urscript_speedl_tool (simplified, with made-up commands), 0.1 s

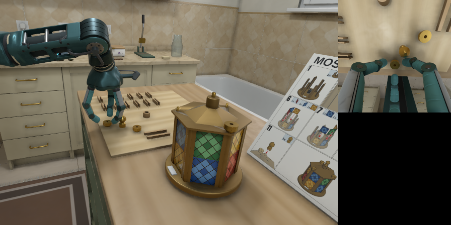R -167 284 613, 0 100 0, -2 0 -100, 41, tips 0 -29 152, 25 14 152, -25 14 152. Base. Camera 324, 3 39 92, 100 -7 0

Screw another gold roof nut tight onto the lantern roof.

speedl(in_tool([0.000, 0.003, 0.043, 0.00, 0.00, 0.00]), a=5)
rq_move(185)
set_thumb([0.000, 0.000, 0.000])
set_index([0.000, 0.000, 0.000])
set_middle([0.000, 0.000, 0.000])
set_base([0.000, 0.000, 0.00])
